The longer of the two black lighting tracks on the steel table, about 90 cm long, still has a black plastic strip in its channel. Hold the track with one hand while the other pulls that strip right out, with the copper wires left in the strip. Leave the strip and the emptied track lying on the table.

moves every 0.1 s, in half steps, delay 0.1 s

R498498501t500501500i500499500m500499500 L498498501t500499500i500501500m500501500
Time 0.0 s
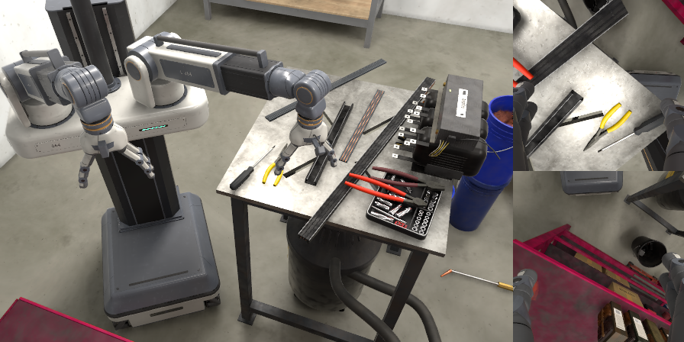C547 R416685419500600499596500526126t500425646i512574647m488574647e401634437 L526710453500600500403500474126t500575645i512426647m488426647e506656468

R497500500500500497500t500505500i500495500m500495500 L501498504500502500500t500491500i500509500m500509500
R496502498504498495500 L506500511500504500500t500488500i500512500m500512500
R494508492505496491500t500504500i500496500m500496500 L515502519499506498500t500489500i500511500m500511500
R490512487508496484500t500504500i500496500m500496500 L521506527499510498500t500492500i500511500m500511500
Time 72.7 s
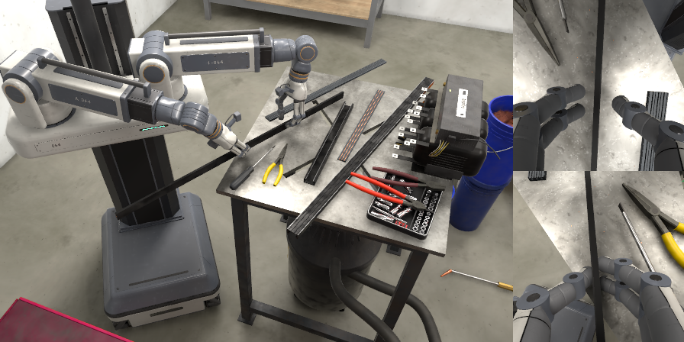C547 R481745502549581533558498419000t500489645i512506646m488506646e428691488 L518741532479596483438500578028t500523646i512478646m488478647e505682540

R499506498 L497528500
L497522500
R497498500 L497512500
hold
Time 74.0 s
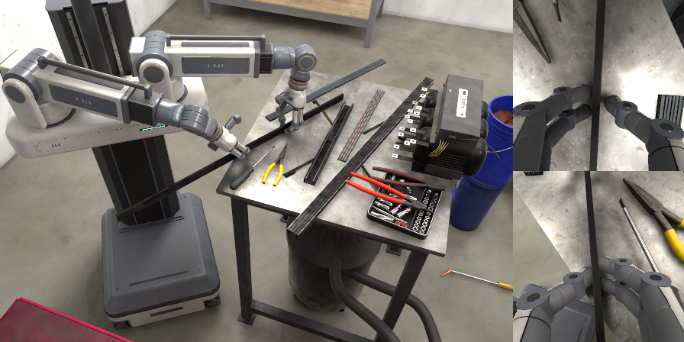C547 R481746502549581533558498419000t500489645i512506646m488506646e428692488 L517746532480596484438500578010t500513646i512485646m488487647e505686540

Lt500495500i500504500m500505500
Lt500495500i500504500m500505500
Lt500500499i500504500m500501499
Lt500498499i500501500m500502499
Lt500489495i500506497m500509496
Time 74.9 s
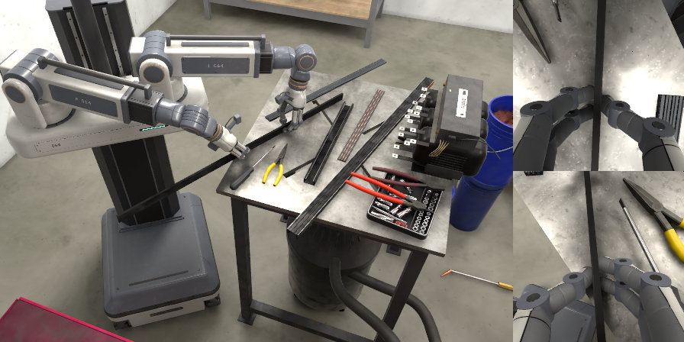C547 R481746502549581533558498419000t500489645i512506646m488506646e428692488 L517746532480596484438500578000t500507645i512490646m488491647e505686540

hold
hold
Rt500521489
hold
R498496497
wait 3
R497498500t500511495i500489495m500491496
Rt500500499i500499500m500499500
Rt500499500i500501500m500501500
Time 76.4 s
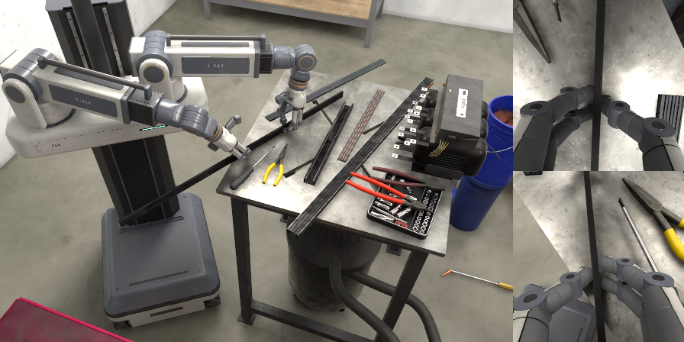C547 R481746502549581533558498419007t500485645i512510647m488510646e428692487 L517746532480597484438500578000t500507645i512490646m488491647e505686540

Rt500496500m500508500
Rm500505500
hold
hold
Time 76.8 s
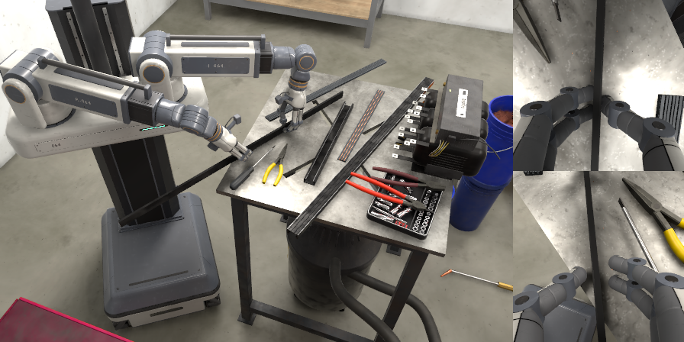C547 R481746502549581533558498419023t500479645i512519647m488519646e428692487 L517746532480597484438500578000t500507645i512490646m488491647e505686540

hold
R497488500
R497474500
R498454497
R497438492
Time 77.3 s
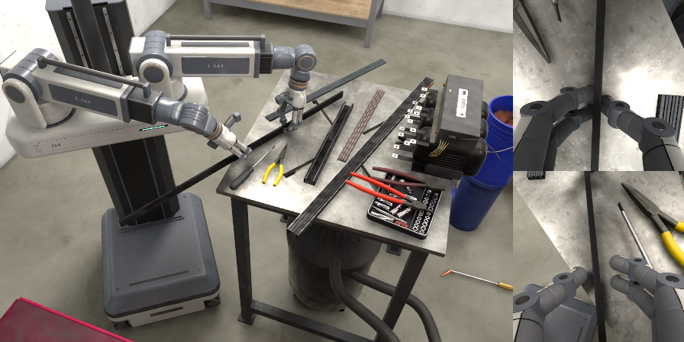C547 R481743502549581533558498419023t500479645i512520647m488520646e428691487 L517746532480597484438500578000t500507645i512490646m488491647e505686540

R493434478500504500500 L502498503
R490440457500508500500 L509498508499500498500
R486446433500514500500 L519496518498500497500
R483448412500518500500 L529498528495500496500
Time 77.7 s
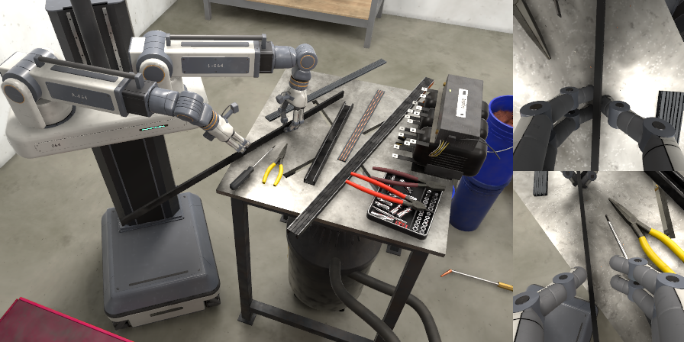C547 R480731495550581531555498417023t500479645i512520647m488520646e426681485 L519746533480597483438501578000t500507645i512490646m488491647e506686540

R479452405500520500500 L537498535494500495500
R480454406500520500500 L541498537492500493500
R483460422500516500500 L538498536492500493500
R487470444500512500500 L532498531494500495500
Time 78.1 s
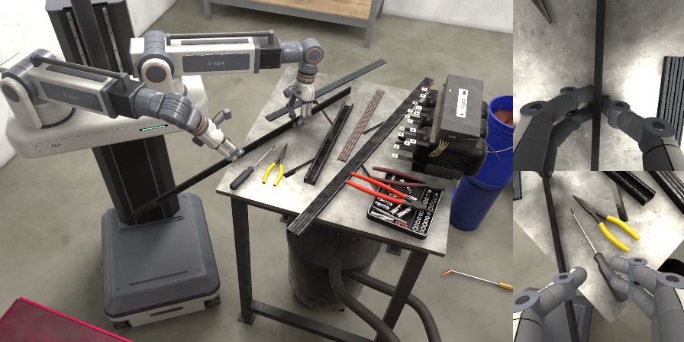C547 R476721475554581524543498410023t500479645i512520647m488520646e421672471 L528746541484596478438508578000t500507645i512490646m488491647e513686549

R493482468500508500500 L528498526492500493500t500478487i500519490
R496492485 L525498526488500491500
R498496497 L529498531483500488500
L534498537479500483500
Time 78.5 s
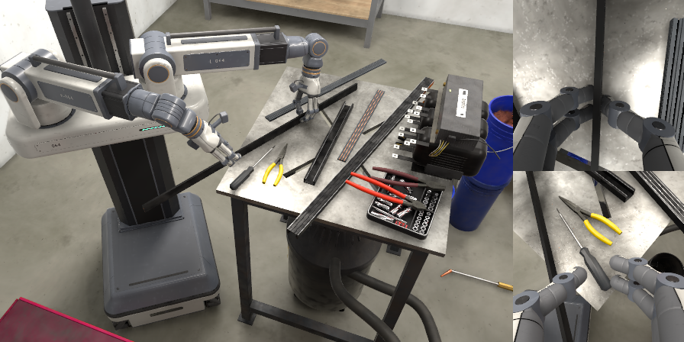C547 R476718470555581522539499408023t500479645i512520647m488520646e420670468 L534746546490595470439518577000t500507645i512490646m488491647e516687558

L539498541478500482500
L540498542477500480500
L538500539478500482500
L534500534481500485500
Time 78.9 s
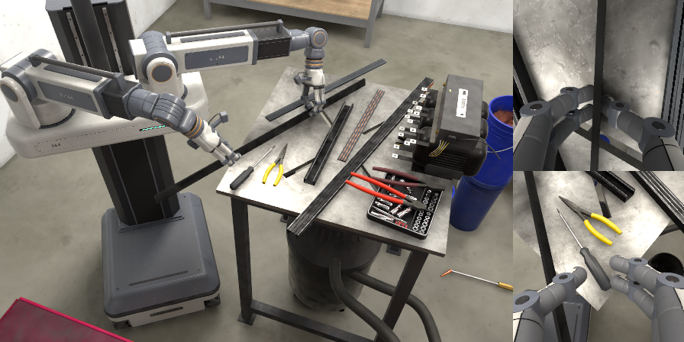C547 R476718471555581522539498408023t500479645i512520647m488520646e420670468 L542746554502590456443537573000t500507645i512490646m488491647e518690571

L526500528486500488500
L518500519488500491500
L510500513t500489495i500510496m500511496
L501500507t500501500i500501500m500501500
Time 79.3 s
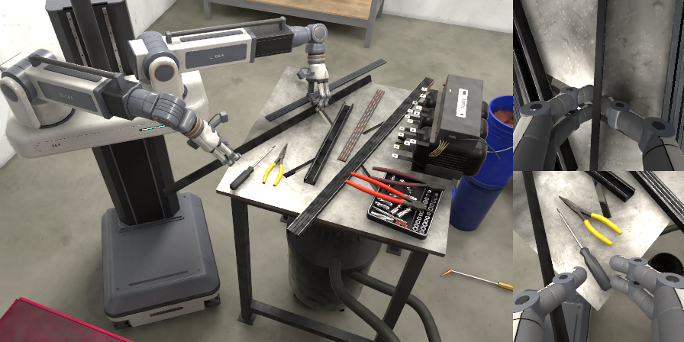C547 R476718471555581522539498408023t500479645i512520647m488520646e420670469 L546746558507585448445547570000t500507645i512490646m488491647e519692578

L495498506t500502500i500499500m500499500
L489498509t500503500i500498499m500498499
L487496510500500500500t500504500i500497499m500497499
L487496510t500511500i500493499m500493499
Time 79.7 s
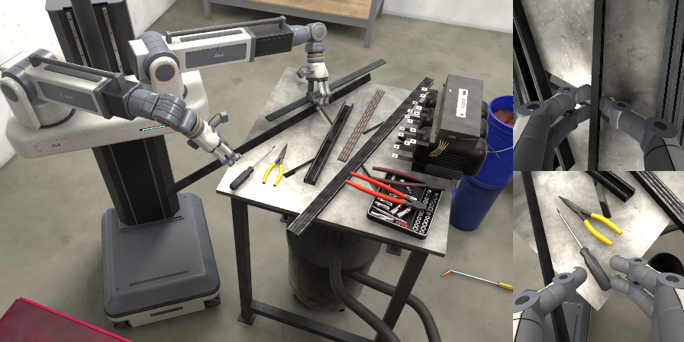C547 R476719471555581522539498408023t500479645i512520647m488520646e420671469 L546746560507585448445547569003t500508644i512487646m488488647e519692580

L491494507t500517501i500489500m500489500
L492494506t500518501i500493500m500491500
L494496505t500517502m500495500
L494498505t500515502
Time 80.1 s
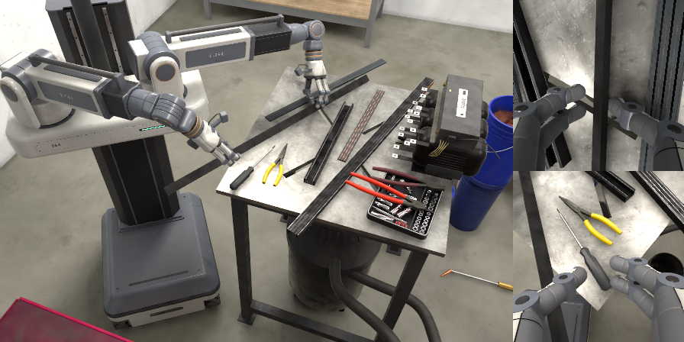C547 R476718471555581522539498408023t500479645i512520647m488520646e420670469 L544745561508585448446547569025t500520643i512478646m488478647e518691582

L495498504t500514503
L495496504
L495488504t500512504i500500501
L494478502
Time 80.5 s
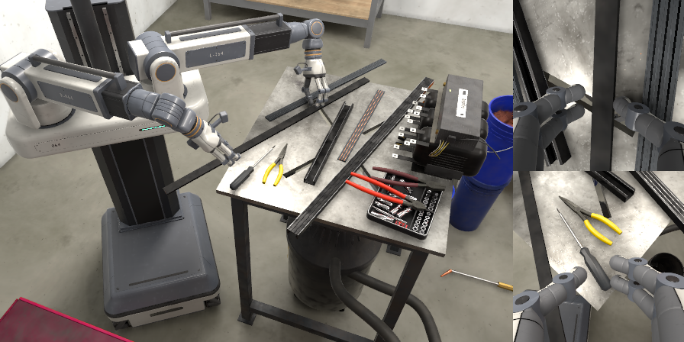C547 R476719471555581522539498408023t500479645i512520647m488520646e420671469 L544744562507585448446547569032t500527645i512478646m488478647e517690582

L496456501t500507502
L499432498t500497500
L504414495t500491499
L507410489t500491499
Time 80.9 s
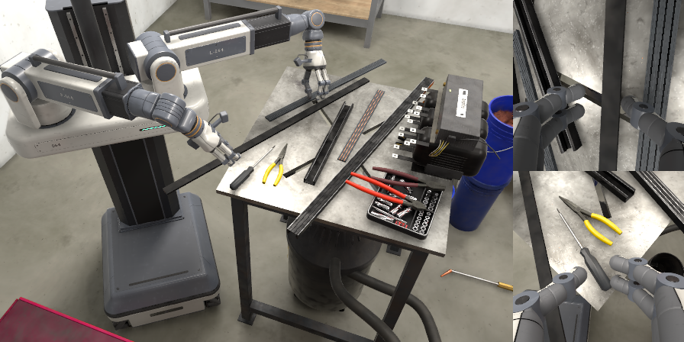C547 R476718471555581522539498408023t500479645i512520647m488520646e420670469 L544734562507585448445547569036t500531647i512478647m488478647e517684582

L506420488t500494499
L504440489
L502462493
Lt500499500
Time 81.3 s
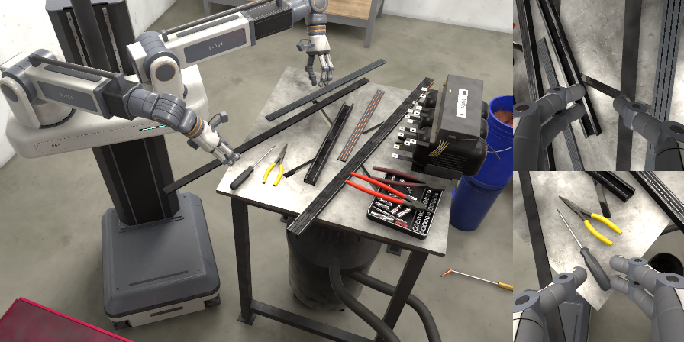C547 R476718471555581522539498408023t500479645i512520647m488520646e420670469 L545720560507585448445547570029t500524646i512478647m488478647e518671581

hold
hold
hold
hold
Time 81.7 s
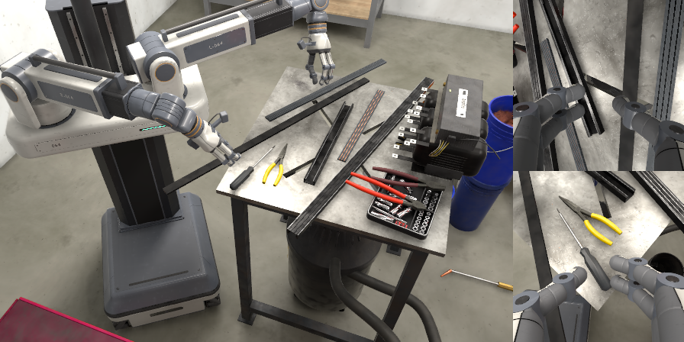C547 R476718471555581522539498408023t500479645i512520647m488520646e420670469 L545719560507585448445547569028t500523646i512478647m488478647e519670581

hold
hold
hold
hold
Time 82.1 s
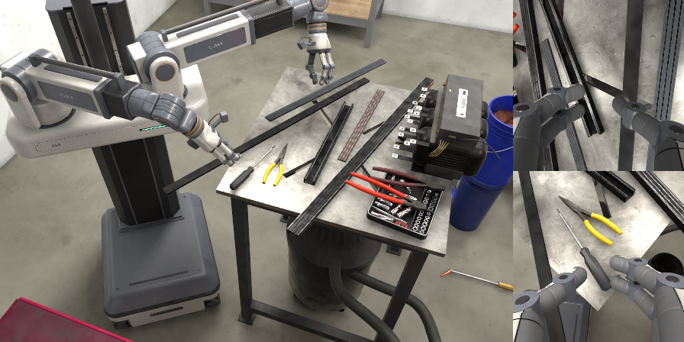C547 R476718471555581522539498408023t500479645i512520647m488520646e420670469 L545719560507585448445547569028t500523646i512478647m488478647e519670581

done
